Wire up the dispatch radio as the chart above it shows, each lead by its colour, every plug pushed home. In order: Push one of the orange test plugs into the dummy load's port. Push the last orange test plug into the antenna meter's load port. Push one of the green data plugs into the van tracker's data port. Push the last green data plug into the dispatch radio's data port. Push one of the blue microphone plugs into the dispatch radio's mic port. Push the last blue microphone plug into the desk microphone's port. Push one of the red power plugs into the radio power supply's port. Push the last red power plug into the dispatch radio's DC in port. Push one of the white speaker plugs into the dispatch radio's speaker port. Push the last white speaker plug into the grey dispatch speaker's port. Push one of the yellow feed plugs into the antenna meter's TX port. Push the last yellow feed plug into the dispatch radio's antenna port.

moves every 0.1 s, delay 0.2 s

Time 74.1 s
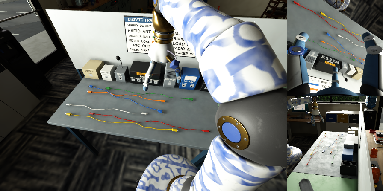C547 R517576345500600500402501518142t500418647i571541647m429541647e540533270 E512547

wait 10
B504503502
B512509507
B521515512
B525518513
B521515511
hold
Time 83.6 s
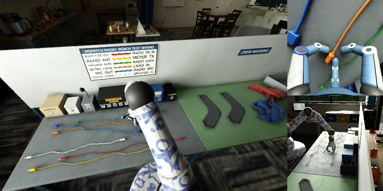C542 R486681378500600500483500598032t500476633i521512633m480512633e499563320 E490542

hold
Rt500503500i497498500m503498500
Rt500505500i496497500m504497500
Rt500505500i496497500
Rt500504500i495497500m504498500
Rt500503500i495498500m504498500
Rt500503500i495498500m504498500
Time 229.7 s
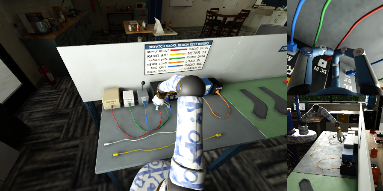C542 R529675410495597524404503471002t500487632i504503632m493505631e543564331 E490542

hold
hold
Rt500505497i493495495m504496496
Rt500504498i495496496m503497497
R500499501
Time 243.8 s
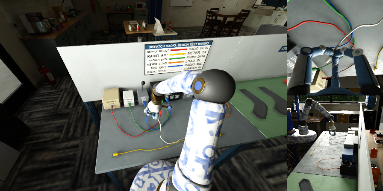C542 R517660374491599507443500418002t500486633i503503633m491506631e547547311 E490542

R553501531503518501500t500507496i491494493m506496496
R553501531502518501500t500508495i490493491m507495494
R553501531502519501500t500509494i488493490m508495493
R553501531503519501500t500510494i487492489m509494493
R552502530503519501500
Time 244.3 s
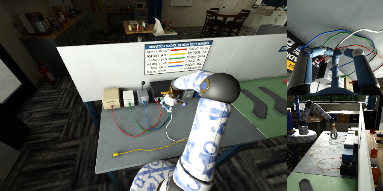C542 R544660391492599513419501441002t500487633i503503633m492505631e556552316 E490542

R549503530503518501500
R540506527502514500500m510494493
R530509523502511500500
R519512519502507500500
R510514516502504500500
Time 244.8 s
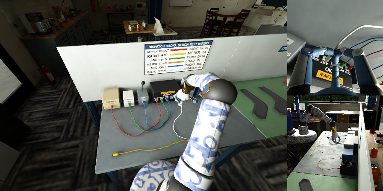C542 R571662409495598519404501471001t500487633i503503633m492505632e564563324 E490542

R503517513501502500500
R499519512t500507495i490493492m506496495
R498519512t500505497i493495495m503498497
R498516510
R499510506
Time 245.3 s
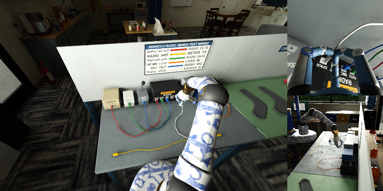C542 R574670416496598520403501476001t500487633i503503633m492505632e566573331 E490542

Rm504497497
hold
hold
hold
R499499503
R498498505501500500500
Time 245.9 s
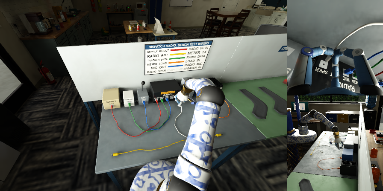C542 R574675419496598521403501476002t500487633i503503634m491505632e566577333 E490542

R498499504
hold
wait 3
R501499500
hold
hold
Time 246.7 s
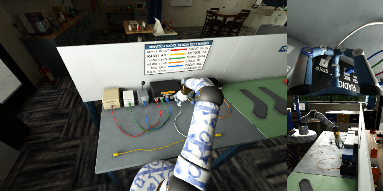C542 R573674420496598521403501476002t500487633i503503634m491505632e565577334 E490542

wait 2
R500499502
R499499503
R499500504
R499501504
R499501504
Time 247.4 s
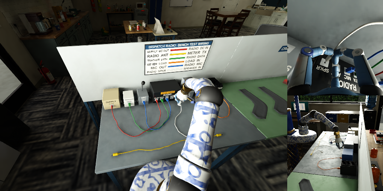C542 R573674421496598521403501476002t500487633i503503634m491505632e565578334 E490542

R498501504
R498501505
R499499505t500506496i492494493m505496496
R499497505501500500500t500507495i490494492m506496495
R499496505502500500500t500508494i489493491m507495494
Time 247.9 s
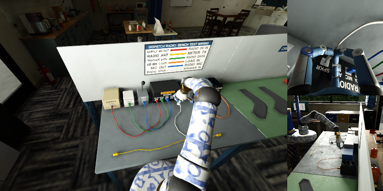C542 R573675423496598521403501476002t500487633i503503634m492506632e565580336 E490542

R499496504503500501500t500509494i488492490m508494493
R499496504t500510494i487492489m509494493
Rt500510493m510494492
hold
hold
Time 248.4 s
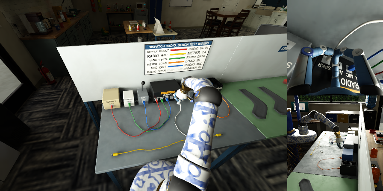C542 R573673424495597524403501476002t500487633i503503633m492505631e565579335 E490542

R499500503502499500500t500512491i484490485m513492489
R499501502505499500500t500513491i483489484
R499500503508500501500m514491488
R499499505509500502500
R498499507508500501500
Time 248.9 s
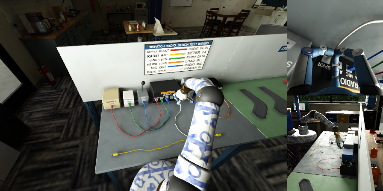C542 R572673424494596528403502476001t500488633i503502633m492505631e566578334 E490542

R498499509505500501500
R498499510
R498499509
R497499510501500500500
R496499512
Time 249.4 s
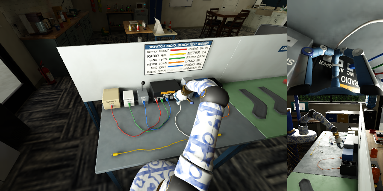C542 R572673426492593536403501476001t500488633i503502633m493505632e568576332 E490542

R500501501500500500500
R499501501
hold
Rt500510494i486492489m509493492
R498500503t500507495i489493492m506495494
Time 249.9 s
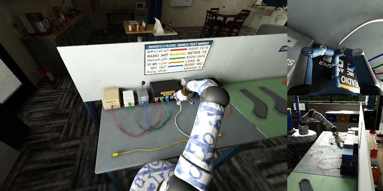C542 R572673425493593536403501477000t500488632i503502633m493505632e568576332 E490542

Rt500505497i493495495m503497497
R498500503501499500500t500504498i494496496m502498498
R498500501t500502498i498498497m500499498
R499500500t500498499i506503499m496502500
R499500499t500495500i512506500m493504501
Rt500495500i513507500m493504501
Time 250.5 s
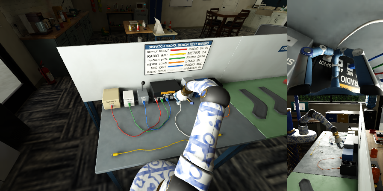C542 R572673425492593537403502476003t500486633i503503633m491505631e569575331 E490542

Rt500495500i511505500
R500499498t500498500i505502500m496502501
R500499497i501501500m496502501
R499499495
R499499494t500501500m500499500
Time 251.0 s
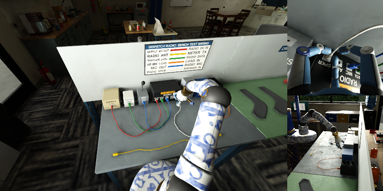C542 R572673424492592537403502476022t500480632i517509632m485509632e569575331 E490542

R500496494m501499500
R500490494
R500485493t500497500i502501501m499501500
R501484489498500499500m498502500
R502485485494500499500i502501500
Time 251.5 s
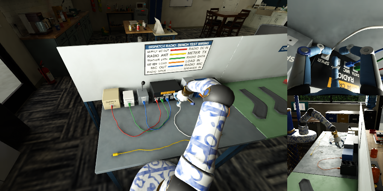C542 R572670421492592537403502476022t500481633i517510632m483509633e569572328 E490542

R504482478490500498500m499501500
R505479473487500498500
R505479473487500498500
R504483478489500498500
R502490487
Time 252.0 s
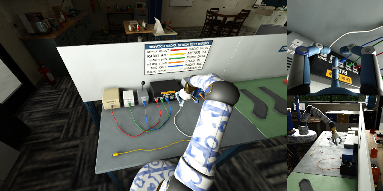C542 R574662412495596526403501476027t500478633i518511632m481511633e566564324 E490542

R501496495497500499500
hold
hold
hold
hold
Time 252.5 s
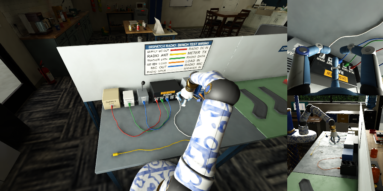C542 R575657406497599516403501476027t500478633i519511632m481511633e565562322 E490542

B500498500
B500493500
B500485500
B499476500
B499468500
B499461500
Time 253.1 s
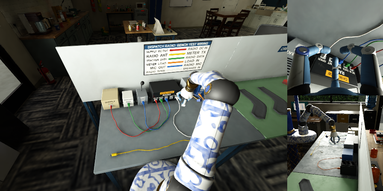C542 R575657406497599516403501476027t500478633i519511632m481511633e566562323 E490542

B500455500
B500450500
B500446500
B499444500
B499444501
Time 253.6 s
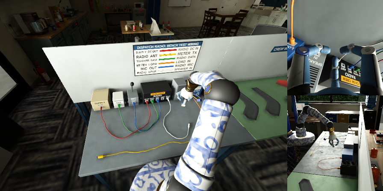C542 R575657406497599516403501476027t500478633i519511632m481511633e565562322 E490542

R500499500 B499446501
B500448500
B500451500
B500456500
B499463500
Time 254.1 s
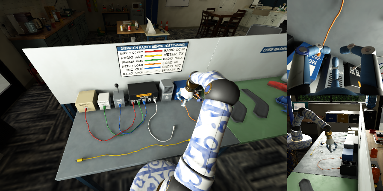C542 R575657406497599516403501476027t500478633i519511632m481511633e565562322 E490542

B499470500
B500478500
B500487500
hold
hold
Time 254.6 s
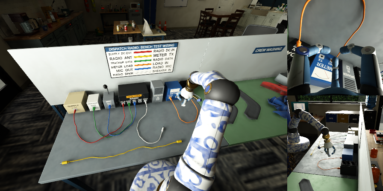C542 R575657406497599516403501476027t500478633i519511632m481511633e565562323 E490542

hold
hold
hold
hold
R493501492499503500500
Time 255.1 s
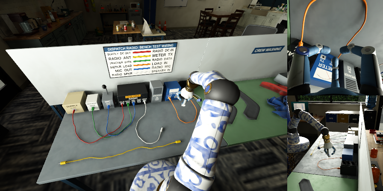C542 R575657406497599516403501476027t500478633i519511632m481511633e565562322 E490542

R484504484498507500500
R473506473497511501500
R465508464496514501500
R459508457495517501500
R455509454495519501500
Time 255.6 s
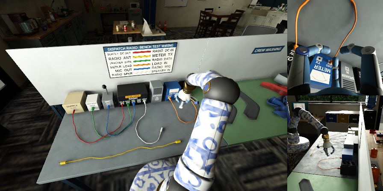C542 R569659400498599514401500485027t500478633i519511632m481511633e561558320 E490542

R454510453494519501500
R455511453494519501500
R457511455494518501500
R460512458494517501500
R468515468495513501500
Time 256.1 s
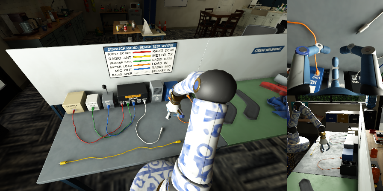C542 R547664375501600507402499518027t500478633i519511632m481511633e547547310 E490542

R479519479497509501500
R489521490498505501500
R496520496
R500513499
hold
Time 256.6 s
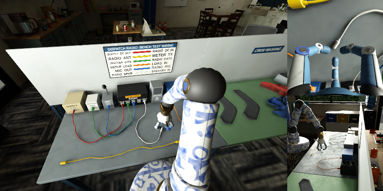C542 R534671361501600501407500537027t500478633i519511632m481511633e539545310 E490542

hold
hold
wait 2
R499500501
hold
hold
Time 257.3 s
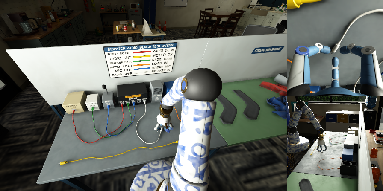C542 R534675360500600500407500538027t500478633i519511632m481511633e540547312 E490542

hold
R494503490500499500500
R489507483500498501500
R491510486
R497512495t500503500i498499500m503498500
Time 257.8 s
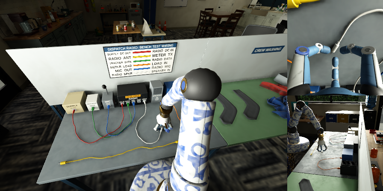C542 R532676359500600500407500538027t500478633i519511632m481511633e539547312 E490542

R500510499500500500500t500505500i496497500m504497500
R500506500t500505500m505497500
Rt500504500i496497500m505497500
Rt500504500i496498500m505497500
Rt500504500i496498500m505497500
